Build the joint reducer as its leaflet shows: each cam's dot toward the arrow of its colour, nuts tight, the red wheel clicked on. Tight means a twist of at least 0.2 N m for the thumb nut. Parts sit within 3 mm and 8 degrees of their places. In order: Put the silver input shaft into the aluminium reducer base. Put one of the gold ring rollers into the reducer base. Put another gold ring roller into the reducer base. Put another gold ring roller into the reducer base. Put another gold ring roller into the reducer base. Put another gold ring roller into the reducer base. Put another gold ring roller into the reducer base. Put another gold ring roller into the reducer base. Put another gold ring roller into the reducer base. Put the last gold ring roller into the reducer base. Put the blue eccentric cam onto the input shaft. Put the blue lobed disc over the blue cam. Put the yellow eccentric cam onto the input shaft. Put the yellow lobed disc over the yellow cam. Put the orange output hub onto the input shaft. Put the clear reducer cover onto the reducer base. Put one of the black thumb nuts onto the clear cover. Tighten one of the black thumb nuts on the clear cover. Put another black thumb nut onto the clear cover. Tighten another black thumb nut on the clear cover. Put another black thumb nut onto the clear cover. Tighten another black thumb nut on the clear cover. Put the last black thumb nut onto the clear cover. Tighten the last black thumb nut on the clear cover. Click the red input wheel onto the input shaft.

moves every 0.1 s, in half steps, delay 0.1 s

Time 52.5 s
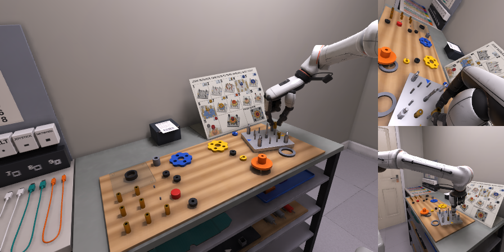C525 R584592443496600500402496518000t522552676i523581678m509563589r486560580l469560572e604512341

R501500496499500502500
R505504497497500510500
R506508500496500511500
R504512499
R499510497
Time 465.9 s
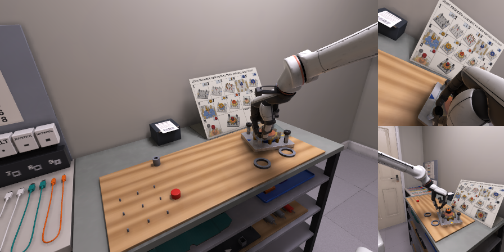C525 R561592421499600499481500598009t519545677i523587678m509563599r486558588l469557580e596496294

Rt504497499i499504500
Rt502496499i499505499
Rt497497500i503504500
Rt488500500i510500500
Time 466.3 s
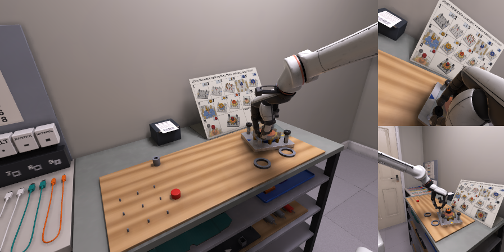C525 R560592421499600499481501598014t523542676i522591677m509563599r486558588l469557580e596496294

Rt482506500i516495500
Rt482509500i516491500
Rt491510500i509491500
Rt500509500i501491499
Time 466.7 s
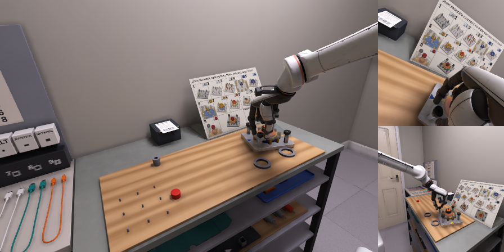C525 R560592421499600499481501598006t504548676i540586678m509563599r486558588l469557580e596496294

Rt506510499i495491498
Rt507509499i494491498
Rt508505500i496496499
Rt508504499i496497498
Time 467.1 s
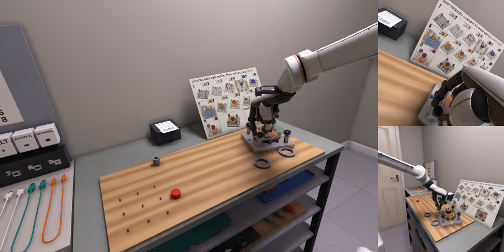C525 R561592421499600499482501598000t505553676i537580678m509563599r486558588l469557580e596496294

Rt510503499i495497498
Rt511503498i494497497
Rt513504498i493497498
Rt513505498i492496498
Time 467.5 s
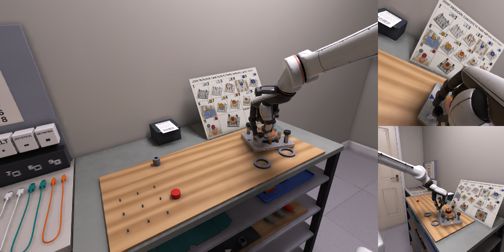C525 R561592421499600499481501598004t510549676i532584677m509563599r486558588l469557580e596496294

Rt513507498i493495498
Rt511508498i494493498
Rt509510497
Rt504498499i498503500
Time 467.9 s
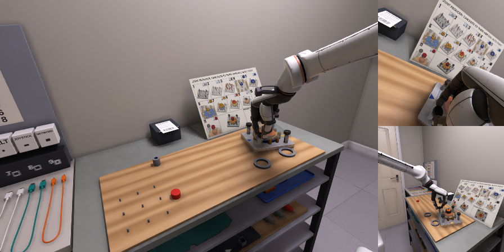C525 R561592421499600499481501598009t521545677i522587678m509563599r486558588l469557580e596496294

Rt502496500i499505500
Rt499496500i500505500
Rt492498500i507502500
R501500498t484503500i514497500
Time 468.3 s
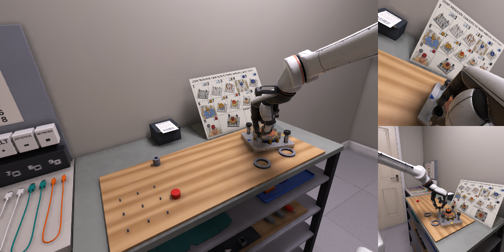C525 R560592421499600499481501598015t522542676i522592678m509563600r486558588l469557580e596496294

Rt481508500i517493500
Rt487510500i513491500
Rt496510499i504491499
Rt504510499i497491498
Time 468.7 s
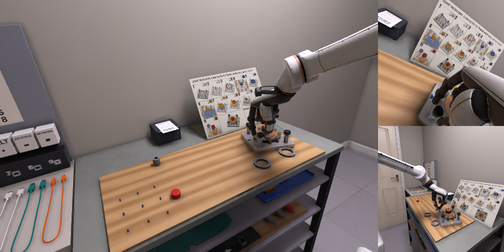C525 R560592421499600499481501598003t503550677i541584678m509563599r486558588l469557580e596496294

Rt507509499i494491498
Rt509506500i496495499
Rt508504500i496496499
Rt509504499i495497498
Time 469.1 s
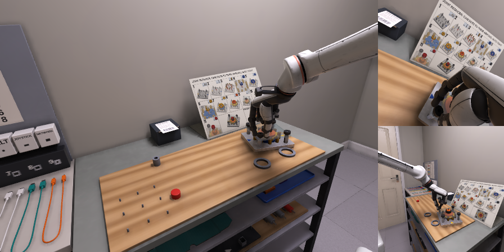C525 R561592421499600499481501598000t505553677i537580678m509563599r486558588l469557580e596496294

Rt510504499i494497498
Rt512504498i493497497
Rt513505498i493496498
Rt513506497i493495497
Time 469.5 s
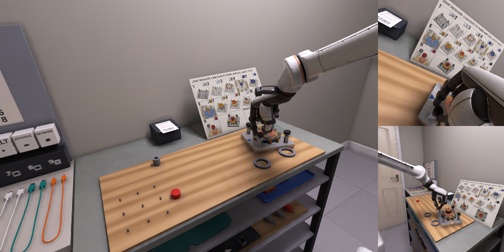C525 R561592421499600499481501598005t512548677i531585678m509563599r486558588l469557580e596496294

Rt511508498i493493498
Rt509509497i496493498
Rt505499500i498502500
Rt503496500i499504500
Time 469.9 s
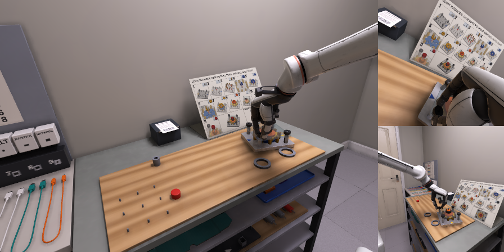C525 R561592421499600499481501598009t521546677i522588678m509563599r486558588l469557580e596496294

Rt501495500i499505500
Rt495497500i504503500
Rt487501500i512499500
Rt482507500i517494500
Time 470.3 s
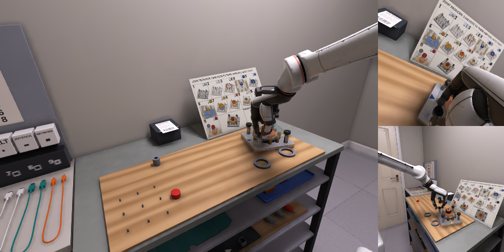C525 R560592421499600499481501598015t520541677i524592678m509563599r486558588l469557580e596496294

Rt483509500i515491500
Rt492510499i507491499
Rt501510499i499491498
Rt508510499i495491498
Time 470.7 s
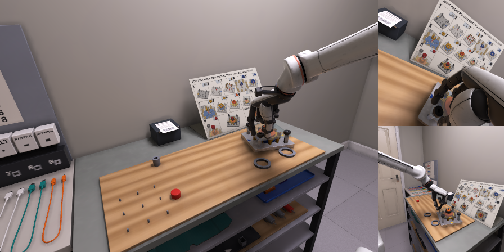C525 R560592421499600499481501598001t502551676i541583677m509563599r486558588l469557580e596496294

Rt509506500i495494499
Ri496496499
R500500500t509504499i496497498
Rt510504499i495497498
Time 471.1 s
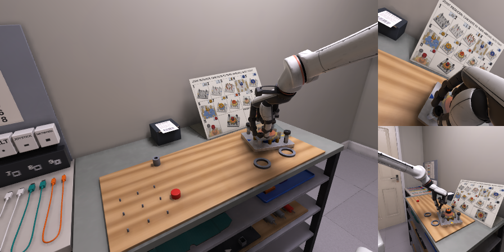C525 R561592421499600499481501598000t506552677i537581678m509563599r486558588l469557580e596496294

Rt511504498i493497498
Rt512504498i492497498
Rt513505498i492496498
Rt512507498i493494498
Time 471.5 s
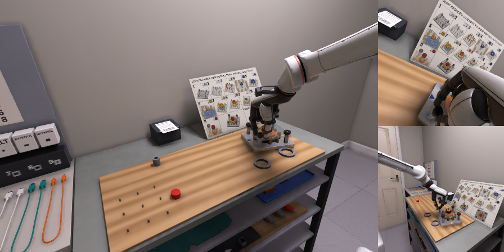C525 R561592421499600499481500598006t513547677i529586678m509563599r486558588l469557580e596496294

Rt511509497
Rt506500499i497501500
Rt504498499i499503500
Rt502496500i499505500
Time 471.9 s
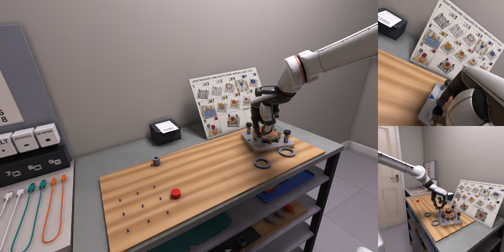C525 R561592421499600499481500598010t522545676i522589678m509563599r486558588l469557580e596496294

Rt498497500i501504500
Rt490499500i508501500
Rt483504500i515496500
Rt482509500i517492500
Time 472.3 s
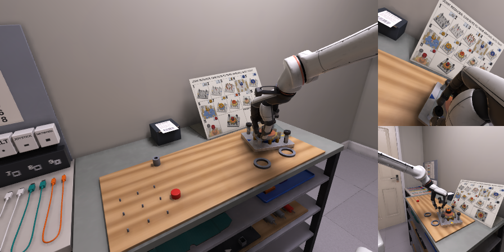C525 R560592421499600499481501598015t517542676i527592678m509563599r486558588l469557580e596496294

Rt489510500i511491499
Rt498510500i502491499
Rt505510499i496490498
Rt507509499i494491498
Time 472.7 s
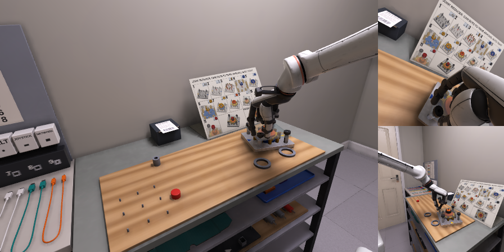C525 R561592421499600499481501598000t503552677i540581677m509563599r486558588l469557580e596496294

Rt508505500i496495499
Rt508504499i496496498
Rt510503499i496497498
Rt511503498i494497497
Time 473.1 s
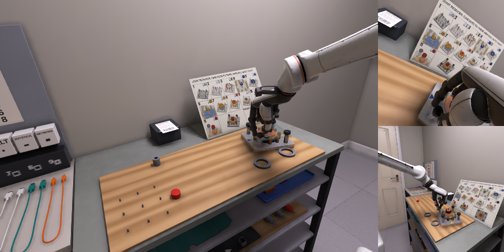C525 R561592421499600499481501598000t506552677i536581678m509563599r486558588l469557580e596496294

Rt513504498i493497498
Rt513505498i492496498
Rt513507498i492495498
Rt511508498i494493498
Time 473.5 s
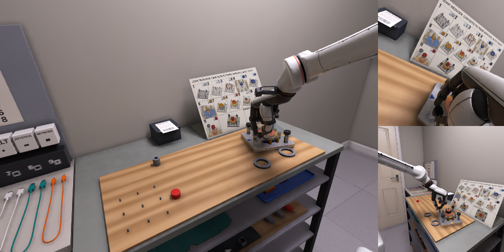C525 R561592421499600499481501598007t515546677i528586678m509563599r486558588l469557580e596496294

Rt509509497
Rt504499499i498502500
Rt503496500i499505500
Rt500496500
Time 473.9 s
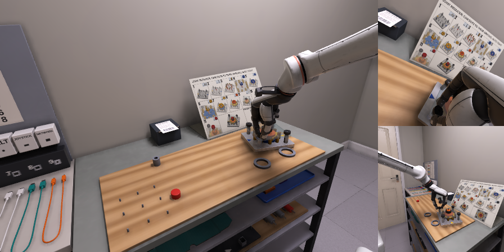C525 R561592421499600499481500598010t522545676i522588678m509563599r486558588l469557580e596496294

Rt493497500i505503500
Rt485502500i513498500
Rt481507500i517493500
Rt486510500i514491500
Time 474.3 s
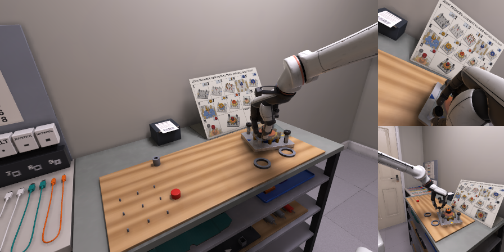C525 R560592421499600499481501598013t513543677i531591678m509563599r486558588l469557580e596496294

Rt495510499i506491499
Rt503510499i498491498
Rt507509499i494491498
Rt508506500i495494499
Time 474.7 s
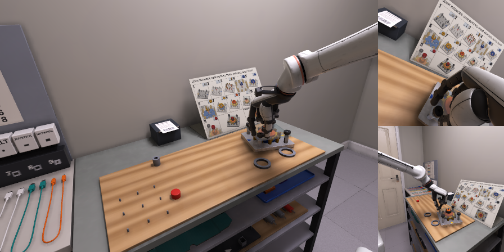C525 R561592421499600499481501598000t504553676i539580677m509563599r486558588l469557580e596496294

Rt508505500i496496499
Rt509504499i496497498
Rt510504499i494497498
Rt511504498i493497498
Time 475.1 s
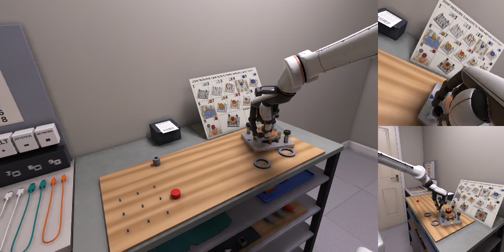C525 R561592421499600499481501598000t507551677i535582678m509563599r486558588l469557580e596496294

Rt513505498i493496498
Rt513506497i493495497
Rt512507497i493494497
Rt510509498
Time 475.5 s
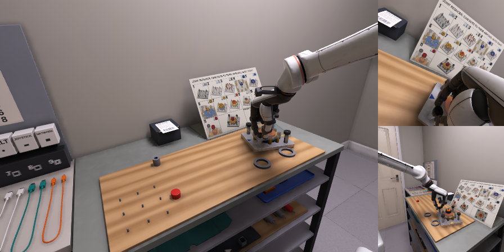C525 R561592421499600499481501598008t517546676i526587678m509563599r486558588l469557580e596496294

Rt505500500i497501500
Rt503497500i499504500
Rt502496499i499505500
Rt497497500i503504500
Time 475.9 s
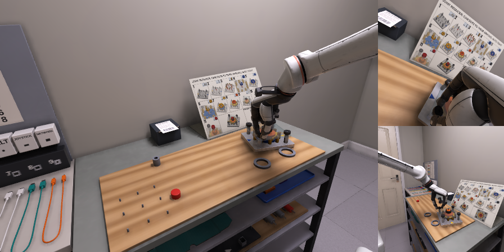C525 R561592421499600499481501598012t523544676i522590678m509563599r486558588l469557580e596496294

Rt488500500i510500500
Rt482505500i516495500
Rt483509500i516491500
Rt491509500i509491500
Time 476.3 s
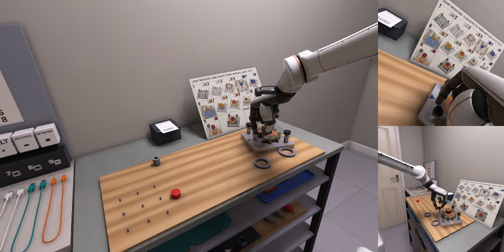C525 R560592421499600499481501598011t509544676i535589678m509563599r486558588l469557580e596496294

Rt500510500i501491499
Rt506510499i495491498
Rt507509499i494491498
Rt508505500i496496499
